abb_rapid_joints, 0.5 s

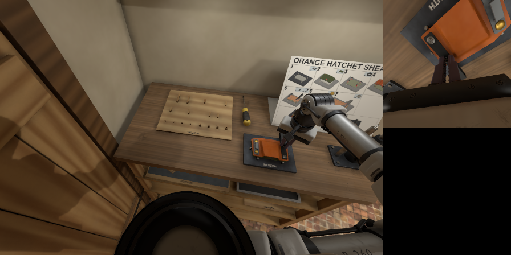R joints 98 93 -102 97 -89 77 -141, 579 -409 51, 1 -1 -100, 64 77 0, 7. Torso joints 656. Base. Camera 244 -7 640, 61 -5 -79, -9 -100 0
MoveAbsJ [97.7,93.3,-102.0,96.6,-88.6,77.2,-141.5], vmax, fine, tool0;
g_MoveTo 7.3;
Set_torso [656.1];
Set_base [0.0,0.0,0.0];

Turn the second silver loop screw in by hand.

MoveAbsJ [97.6,93.6,-102.3,96.6,-88.0,76.9,-75.2], vmax, fine, tool0;
g_MoveTo 0.3;
Set_base [-0.1,-0.1,0.0];
